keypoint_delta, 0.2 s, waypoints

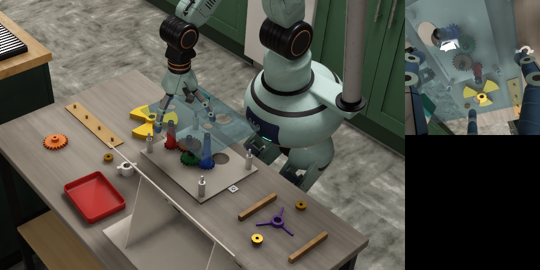R -43 977 1307, 0 100 1, -98 0 19, 142, tips 0 -89 142, 72 42 145, -76 44 142. Base. Camera 1115, 1 63 78, 100 -2 0

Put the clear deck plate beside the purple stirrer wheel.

R529455465501499499501501500t499518506i483488506m517483507 B500501500
